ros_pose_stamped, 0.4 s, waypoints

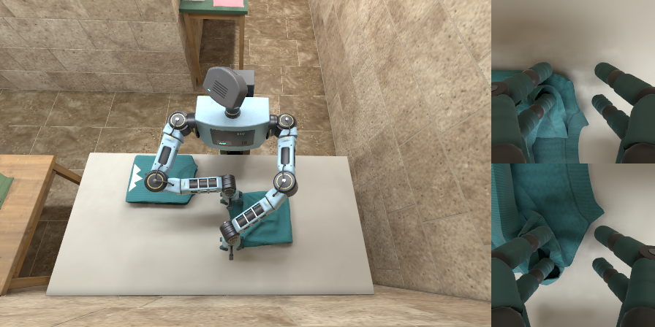R 342 -5 38, 7 5 -100, 5 -100 -4, 40, tips 19 -28 131, 19 28 131, -19 29 131, -19 -29 131. L 571 4 38, 17 3 -98, 4 -100 -2, 40, tips 19 28 131, 19 -28 131, -19 -28 131, -19 28 131. Base. Camera 652 33 1226, -40 3 -91, -1 100 3
right_pose: {position: {x: 0.3419, y: -0.0047, z: 0.0378}, orientation: {x: -0.999, y: -0.024, z: -0.038, w: 0.022}}
right_gripper: {position: 0.0399}
right_thumb: {thumb_x: 0.0187, thumb_y: -0.0281, thumb_z: 0.1310}
right_index: {index_x: 0.0186, index_y: 0.0280, index_z: 0.1313}
right_middle: {middle_x: -0.0186, middle_y: 0.0287, middle_z: 0.1308}
right_ring: {ring_x: -0.0186, ring_y: -0.0288, ring_z: 0.1307}
left_pose: {position: {x: 0.5705, y: 0.0043, z: 0.0381}, orientation: {x: -0.996, y: -0.021, z: -0.087, w: 0.013}}
left_gripper: {position: 0.0395}
left_thumb: {thumb_x: 0.0188, thumb_y: 0.0280, thumb_z: 0.1313}
left_index: {index_x: 0.0186, index_y: -0.0277, index_z: 0.1313}
left_middle: {middle_x: -0.0186, middle_y: -0.0283, middle_z: 0.1312}
left_ring: {ring_x: -0.0186, ring_y: 0.0284, ring_z: 0.1310}
base: {forward: 0.0000, left: 0.0000, turn_left: 0.000}

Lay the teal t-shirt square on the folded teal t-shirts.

right_pose: {position: {x: 0.3429, y: -0.0237, z: 0.0539}, orientation: {x: -0.999, y: -0.023, z: -0.038, w: 0.021}}
right_gripper: {position: 0.0404}
right_thumb: {thumb_x: 0.0187, thumb_y: -0.0284, thumb_z: 0.1310}
right_index: {index_x: 0.0186, index_y: 0.0275, index_z: 0.1312}
right_middle: {middle_x: -0.0186, middle_y: 0.0289, middle_z: 0.1307}
right_ring: {ring_x: -0.0186, ring_y: -0.0286, ring_z: 0.1307}
left_pose: {position: {x: 0.5710, y: -0.0151, z: 0.0547}, orientation: {x: -0.996, y: -0.021, z: -0.088, w: 0.013}}
left_gripper: {position: 0.0398}
left_thumb: {thumb_x: 0.0188, thumb_y: 0.0274, thumb_z: 0.1311}
left_index: {index_x: 0.0186, index_y: -0.0272, index_z: 0.1305}
left_middle: {middle_x: -0.0186, middle_y: -0.0287, middle_z: 0.1313}
left_ring: {ring_x: -0.0186, ring_y: 0.0282, ring_z: 0.1310}
